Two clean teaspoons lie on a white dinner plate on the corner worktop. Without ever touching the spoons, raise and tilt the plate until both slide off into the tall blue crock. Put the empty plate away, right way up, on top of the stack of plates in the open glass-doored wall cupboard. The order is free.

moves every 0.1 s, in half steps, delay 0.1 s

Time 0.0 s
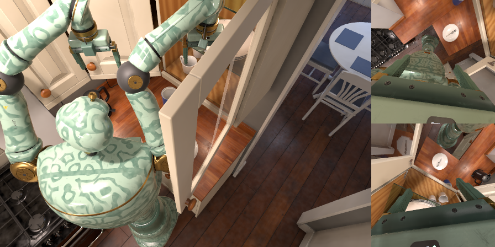C559 R520640401499600500400499493110e467617363 L432639393499600500600501508110e377617361

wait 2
R501502498502502501500
R505504497500506503500
R508508496502510504500
R512512494503512505500
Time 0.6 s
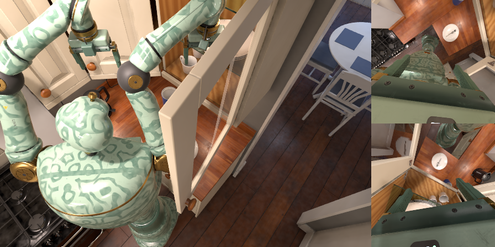C559 R521640401498600500400498496110e467617363 L432639393499600500600501507110e377617361

R515514494505516507500e503508518
R519516492507520508500e504510524 L500498497
R520516491508524509500e505510522
R522518489510528510500e507510523
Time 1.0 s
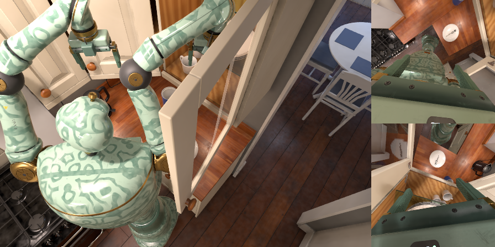C559 R524644400493600506401492509110e468619367 L432639393499600500600501507110e377617361

R524518489511530509500e506514528
R528516487515532507500e506516531
R530514485517536504500
R531512484519540502500
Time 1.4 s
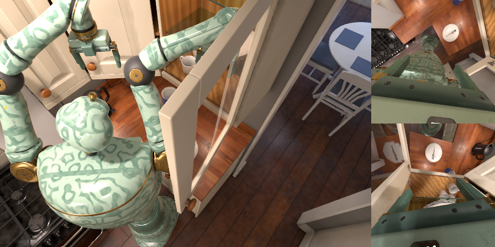C559 R530648397490598518406485531110e470621372 L432639393499600500600501507110e377617361

R531508481523542500500e505524535
R532502480527544496500e507528539
R538496469531546494500e510528539
R545486460536544488500
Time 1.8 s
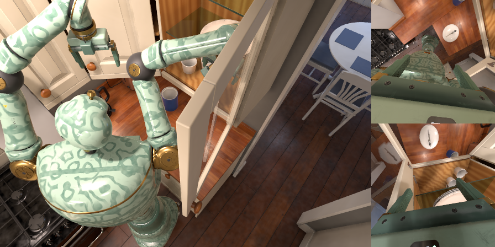C559 R536649395501593536420479556110e470627380 L431640395500600499600501507110e377617361

R548478459529542477500 L507498488
R561470449519538464500
R576458435510532452500 L515498484
R522500476502500501500 L522496476
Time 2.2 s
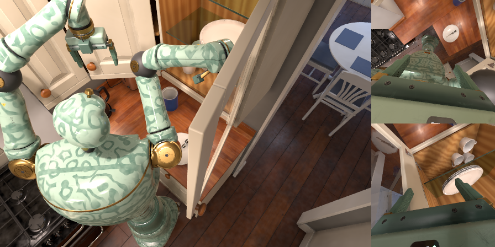C559 R540646393525583549432478570109e472636390 L429640397500600499600500508110e376617361

R523504475
L518496481
hold
R524506476 L514498488
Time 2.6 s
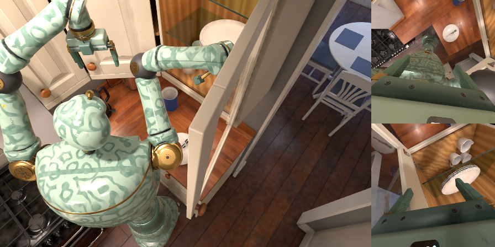C559 R540646393524582552432476569107e471636390 L430640395500600499600500507110e376617361

R523504475
R516504480
R508506483
R503514493492508494497
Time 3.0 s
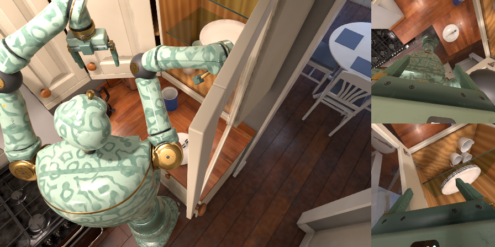C559 R540646393524582551432477569108e471636390 L431640395500600499600500507110e376617361

R497524503490516487500
R493530515491518480500
R486530527489516473500
R478532536488512470500
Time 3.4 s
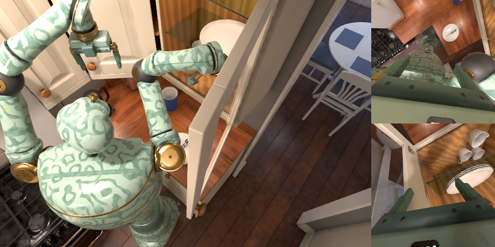C559 R539651394540581543438489577105e467648397 L433639392499600500600501507110e376617361

R475532537490508468500 L495500506
R478534531491504467500
R479536526492500468500
R476538524492496468500
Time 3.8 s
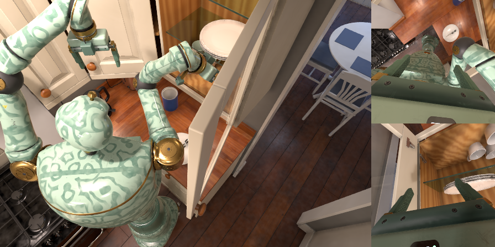C559 R534658403561571535442511580105e463673405 L432639394499600500600501508110e376617361

R469542526492492468500
R463546530493486471500
R458548530491482472500
R455550528492480475500
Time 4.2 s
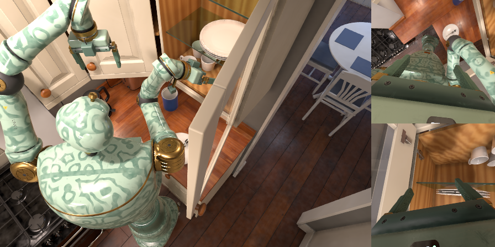C559 R526667409574557537440530575105e461699404 L432639393499600500600501507110e376617361

R454552525490478477500
R457550522491476480500
R458544520491474480500
R460534521489474478500
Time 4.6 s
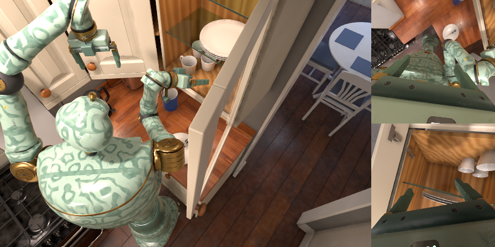C559 R516678415576546546435546561105e461721395 L432639393499600500600501507110e376617361

R461526525486476479500
R463518527486478479500
R465514528486478479500
R466510529485478477500
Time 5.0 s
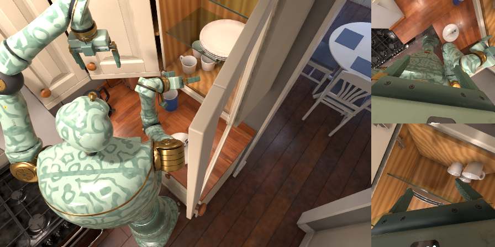C559 R508684420574538556435562544105e463734388 L432639393499600500600501507110e376617361

R466510529485478477500
R465512528486478476500
R465514528486480476500
R463518527483480476500
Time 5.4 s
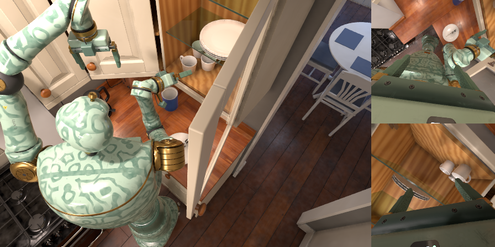C559 R500687427571532563442578525105e468739384 L432639393499600500600501507110e376617361

R461522525482478478500
R461526523482478478500
R462528521485480477500
R461532520485480477500
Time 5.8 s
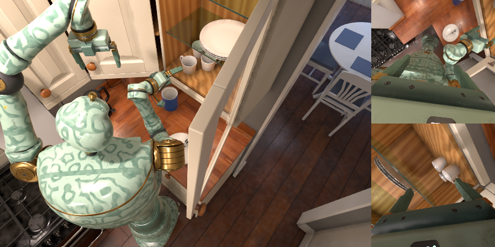C559 R491692433566529570455589506105e472744381 L432639393499600500600501507110e376617361

R462536518482480478500
R461538517481480479500
R459540516482480478500
R462540513482480478500
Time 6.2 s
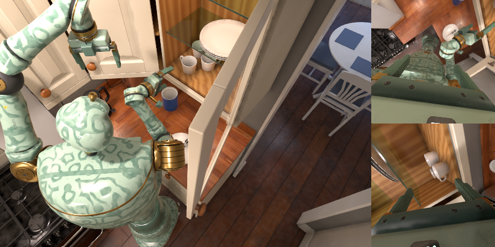C559 R483700437560528575471595488105e477748377 L432639393499600500600501507110e376617361

R463542511482480478500
R464542510482480478500
R465542508483480476500
R464542507483480476500
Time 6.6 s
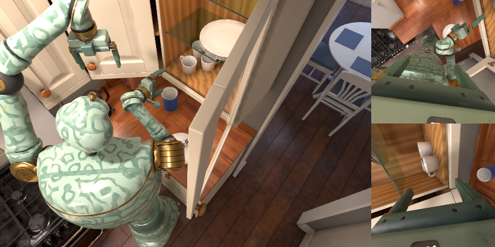C559 R475710439553528580491596472105e482751374 L432639393499600500600501507110e376617361

R465542505483480476500
R466544504483482476500
R469546503484482475500
R470548502484480475500
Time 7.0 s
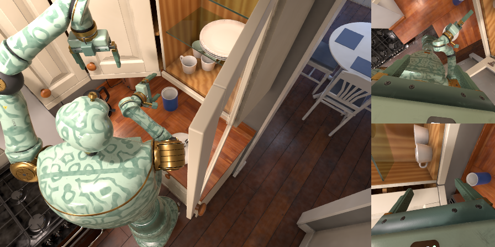C559 R467720440547529583513591460105e487753372 L432639393499600500600501507110e376617361

R473552499482480475500
R474554497482482475500
R475556496483482476500
R478558492482482478500
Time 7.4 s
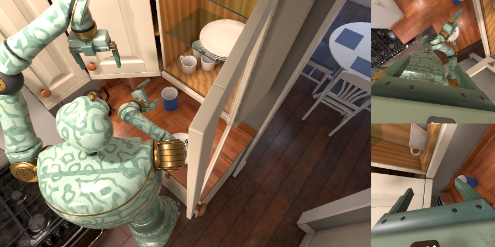C559 R461731440541532585537580453105e492754370 L432639393499600500600501507110e376617361

R480560489480482476500
R483562486482482475500e523504490
R486564486482484475500e525502492
R490566484480484476500
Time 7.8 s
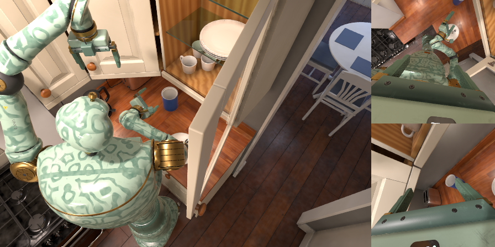C559 R457745438536537586557564449105e497756367 L432639393499600500600501507110e376617361

R492566481480484476500
R494556482484486482500
R497542487487490487500
R498524493493494492500
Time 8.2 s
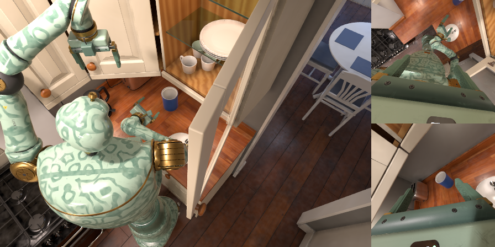C559 R456758434533543584571547448105e501756364 L432639393499600500600501507110e376617361

hold
hold
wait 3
R501498498
hold
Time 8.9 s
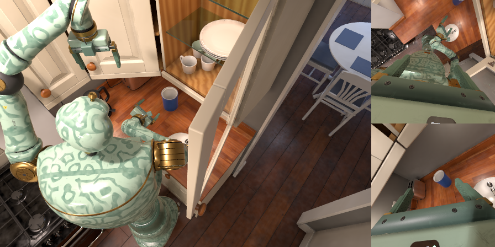C559 R456760433533543584573545449105e502756363 L432639393499600500600501507110e376617361

hold
R498498499
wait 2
R500506500e496510492 L500506500e499510504
R500516500e488530477 L500516500e499520504
R501528498e482546468 L500528500e499532502
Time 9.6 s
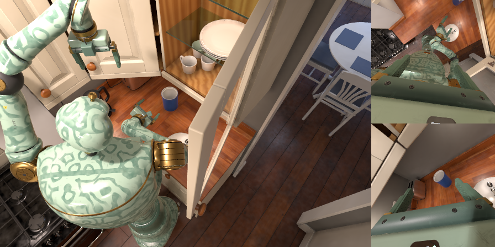C559 R456761433533543584573545448105e502757362 L432640393499600500600501507110e376618362

R501538498e481554467 L498540499e499538502
R500548500e482554468 L500550497e493544505
R500552500e486552473 L500552497e491544505
R500546500e488548480 L500544500e496542502
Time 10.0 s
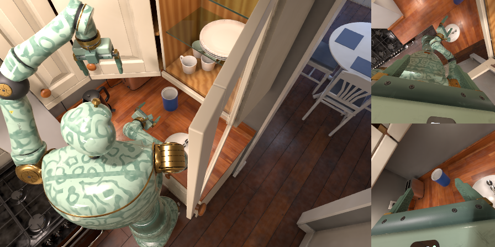C559 R456769433533544584573545448105e498768356 L432649393499600500600501507110e375626363

R500540500e488546483 L500540500e501540498
R501538498e488546486 L500538500e501540498
R500540497e488546486 L498540499e500540500
R498540499e488546486 L500540497e500540500
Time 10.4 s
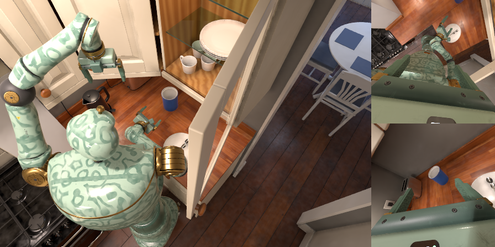C559 R456779433532543584573545449105e496778351 L432658394499600500600501507110e375635363

R500540500e488544486 L500540500e501540498
R501540498e490544487 L500538500e501540498
R501540498e489544488 L501540498e500540500
R500538500e487544487 L501540498e500540500
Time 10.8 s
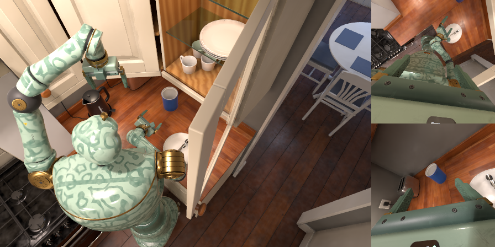C559 R456788433532543584573545449105e493788348 L432667394499600500600501507110e375644363

R500540500e486544486 L500540500e500540500
R500540500e485544483 L498538499e500540500
R500534500e480544484 L498532499e504538495
R501520498e479538485 L500520500e509530492
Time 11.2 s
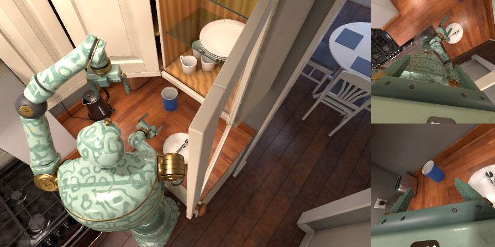C559 R456797434532543584573545449105e490798345 L432676393499600500600501507110e375653363

Re482520488 L501510498
R501500498
hold
R498502499498500499500
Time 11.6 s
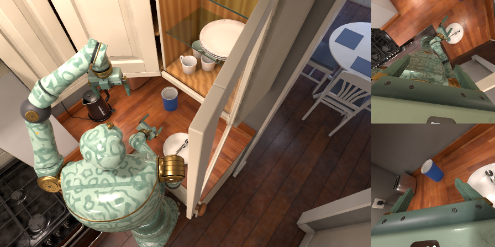C559 R456799433532543584573545449105e487803343 L432679393499600500600501508110e376657361

hold
hold
R500504497497498497500
R499510492495498493460
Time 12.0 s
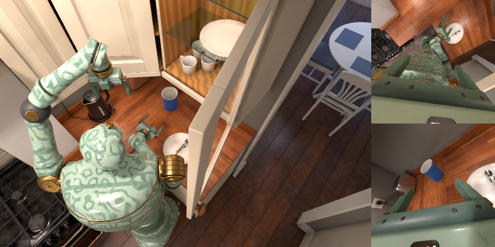C559 R456800433533544584573544448105e487803343 L432679393499600500600501507110e376657362

R500518484490496487460
R499526479484492482460
R499532476479490478469
R499536473477490474500
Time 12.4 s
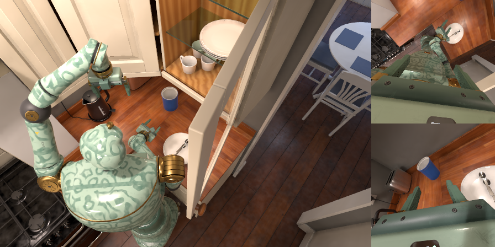C559 R456803430534547582579533448060e486803340 L432679393499600500600501507110e376657362

R500538472477490471500
R500538472476490473500
R500536472477490474500
R500536472476490473500
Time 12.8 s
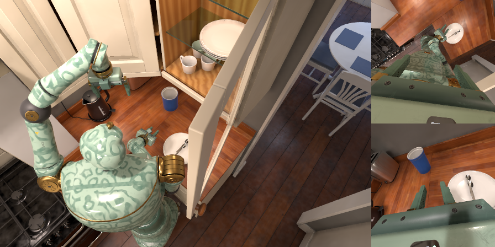C559 R456811424538554575587507451035e484803336 L432679393499600500600501507110e376657362

R498536470476490473500e496498492
R498536470477490474500e501498496
R500534472477490474500e500500497
R500536472476490473500e500502500
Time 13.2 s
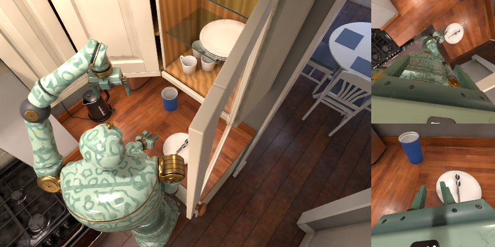C559 R456819418544558569589481459035e483803333 L432679393499600500600501507110e376657362

R500534472476490473500e500500503
R500534472477490474500e499500502
R501534473477490474500e499500502
R501534473476490473500e499500502
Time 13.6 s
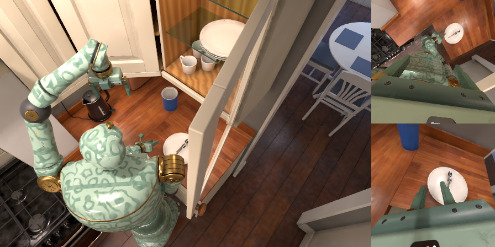C559 R456827412551560562586457472035e483803333 L432679393499600500600501507110e376657362

R506534474476490473500e496498499
R509534476476490476500e497500500
R510534478476490476500e499500502
R514532480477490474500e500500503
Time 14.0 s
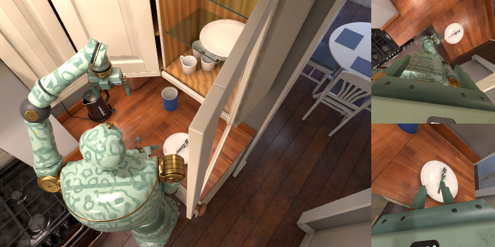C559 R457835406558559555576436488035e482803333 L432679393499600500600501507110e376657362

R514532483477490474500e500500503
R515532484477490474500e501500506
R517532483477490474500e499500504
R517532483477490474500e501500506
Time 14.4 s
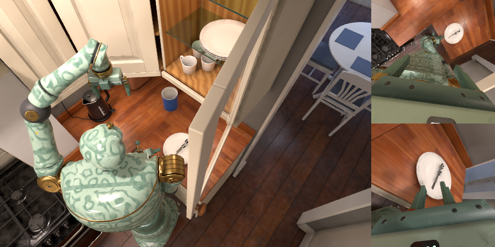C559 R460842402566556550562422506035e482803334 L432679393499600500600501507110e376657362

R514528483478490477500e497500503
R511524486482492481500e496500502
R508518491487494487500e497500503
R505510494492496491500e501500508
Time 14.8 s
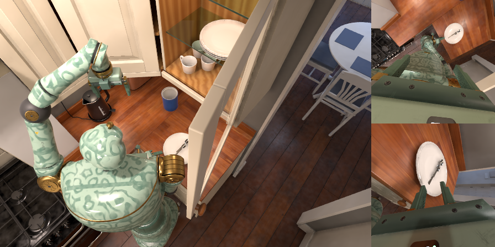C559 R463848399572551547546414523035e482803335 L432679393499600500600501507110e376657362

hold
hold
R500500500
hold
R500502500
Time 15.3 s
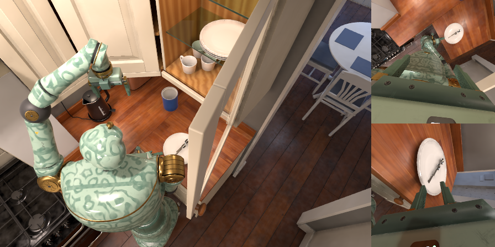C559 R464850398573550546542413527035e482803336 L432679393499600500600501507110e376657362

R503510503501500498500
R505522504502500494500
R508536506503500493500
R510546510506500492500
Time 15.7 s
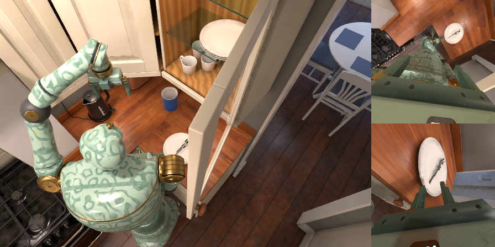C559 R465853399575547547539412526035e482803338 L432679393499600500600501507110e376657362

R512544510508500491500e487494541
R515536510506500492500e490492544
R517522511504500495500e495496529
R512512507503500497500
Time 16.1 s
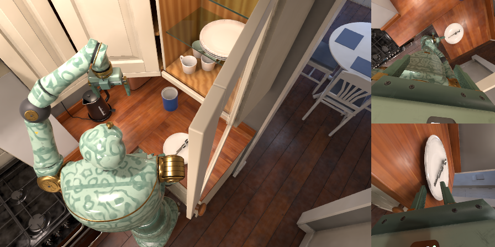C559 R468862401578539549533408521035e479802346 L432679393499600500600501507110e376657362

R506506502
hold
hold
hold
R507502503
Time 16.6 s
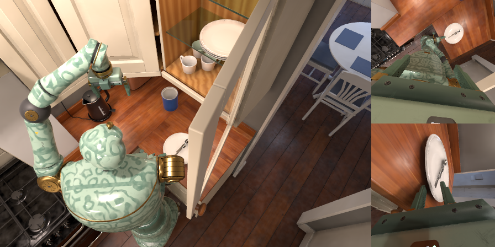C559 R469863402578538549532407520035e478801347 L432679393499600500600501507110e376657362

R515504510
R517504511
R517504508
R515504510
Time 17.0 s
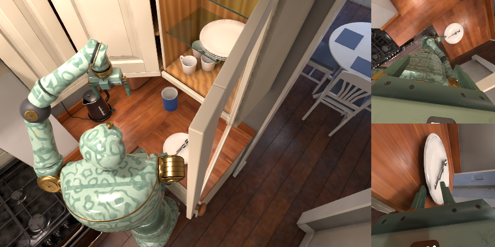C559 R472864403578538549532407520035e480801348 L432679393499600500600501507110e376657362

R515504510
R514504508
R514502508
R514502508500500497500
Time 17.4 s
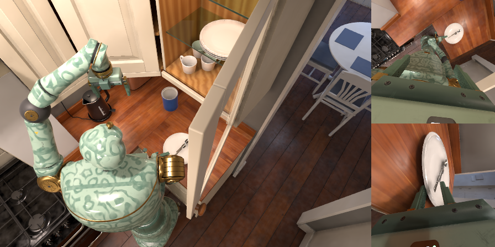C559 R474865405578538549532408520035e481801349 L432679393499600500600501507110e376657362

hold
hold
R507502503502500501465
hold
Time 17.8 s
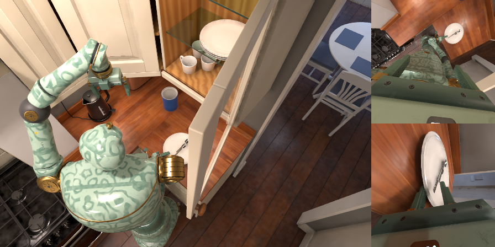C559 R475865406579538549531407521035e482801349 L432679393499600500600501507110e376657362

hold
hold
hold
hold
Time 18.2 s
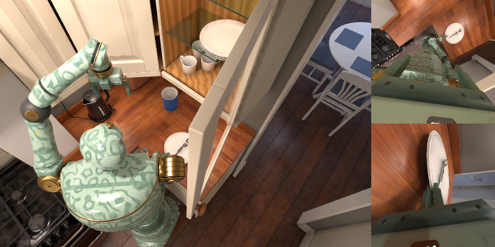C559 R476865406579537549531407520005e482801349 L432679394499600500600501507110e376657362

hold
hold
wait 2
R497502500
hold
